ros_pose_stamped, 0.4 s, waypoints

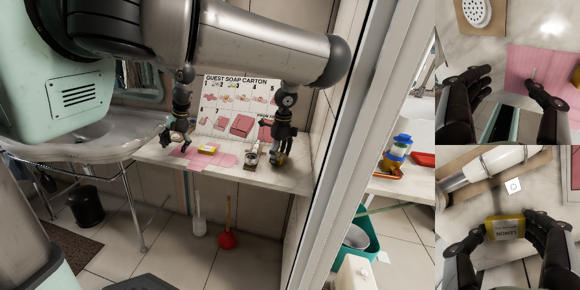R 574 -412 888, 5 -2 -100, 98 -19 5, 65, tips 0 -45 145, 23 36 146, 0 38 147, -23 38 147. L 463 1 888, -3 25 -97, 9 -96 -25, 59, tips 0 40 145, 23 -37 147, 0 -37 146, -23 -37 146. Base. Camera -168 -498 1326, 79 37 -49, 43 -90 0
right_pose: {position: {x: 0.5742, y: -0.4124, z: 0.8885}, orientation: {x: 0.772, y: 0.636, z: 0.012, w: 0.022}}
right_gripper: {position: 0.0654}
right_thumb: {thumb_x: 0.0000, thumb_y: -0.0452, thumb_z: 0.1451}
right_index: {index_x: 0.0230, index_y: 0.0361, index_z: 0.1465}
right_middle: {middle_x: 0.0000, middle_y: 0.0379, middle_z: 0.1467}
right_ring: {ring_x: -0.0230, ring_y: 0.0376, ring_z: 0.1468}
left_pose: {position: {x: 0.4626, y: 0.0007, z: 0.8880}, orientation: {x: -0.991, y: -0.047, z: 0.009, w: 0.124}}
left_gripper: {position: 0.0589}
left_thumb: {thumb_x: 0.0000, thumb_y: 0.0399, thumb_z: 0.1453}
left_index: {index_x: 0.0230, index_y: -0.0366, index_z: 0.1466}
left_middle: {middle_x: 0.0000, middle_y: -0.0366, middle_z: 0.1464}
left_ring: {ring_x: -0.0230, ring_y: -0.0367, ring_z: 0.1463}
base: {forward: 0.0000, left: 0.0000, turn_left: 0.000}

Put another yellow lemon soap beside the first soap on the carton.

right_pose: {position: {x: 0.5699, y: -0.4033, z: 0.9385}, orientation: {x: 0.733, y: 0.680, z: 0.015, w: 0.020}}
right_gripper: {position: 0.0509}
right_thumb: {thumb_x: 0.0000, thumb_y: -0.0338, thumb_z: 0.1441}
right_index: {index_x: 0.0230, index_y: 0.0309, index_z: 0.1454}
right_middle: {middle_x: 0.0000, middle_y: 0.0308, middle_z: 0.1464}
right_ring: {ring_x: -0.0230, ring_y: 0.0305, ring_z: 0.1464}
left_pose: {position: {x: 0.4610, y: 0.0275, z: 0.8880}, orientation: {x: -0.991, y: -0.042, z: 0.007, w: 0.130}}
left_gripper: {position: 0.0596}
left_thumb: {thumb_x: 0.0000, thumb_y: 0.0394, thumb_z: 0.1455}
left_index: {index_x: 0.0230, index_y: -0.0371, index_z: 0.1466}
left_middle: {middle_x: 0.0000, middle_y: -0.0369, middle_z: 0.1463}
left_ring: {ring_x: -0.0230, ring_y: -0.0372, ring_z: 0.1463}
base: {forward: 0.0003, left: 0.0000, turn_left: 0.000}
